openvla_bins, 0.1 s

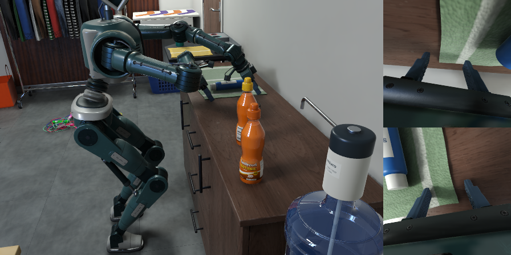R 83 -148 1547, 52 70 48, 16 48 -87, 66. L 304 -183 1570, 58 70 41, -1 -50 86, 66. Base. Camera 1374, -4 -90 -44

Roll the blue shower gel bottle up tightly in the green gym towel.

128 128 128 128 128 128 152 128 131 130 128 128 128 152 128 128 128
